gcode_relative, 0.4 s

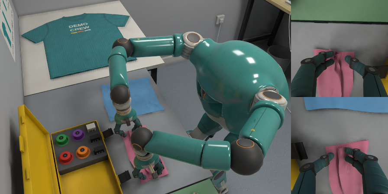R 520 -60 802, -10 2 -99, -98 15 10, 26, tips 0 -23 145, 12 21 147, -12 21 146. L 541 153 801, -11 2 -99, 98 -14 -11, 26, tips 0 22 145, 12 -21 146, -12 -21 146. Base. Camera 790 581 1689, -34 -63 -70, -88 48 0

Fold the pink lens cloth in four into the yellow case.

T1 G91 G1 X-1.3 Y1.3 Z-2.7 A-0.4 B-2.7 C0.1 S26.3
T2 G91 G1 X-3.0 Y-0.7 Z-3.0 A-0.6 B-2.8 C0.0 S26.2
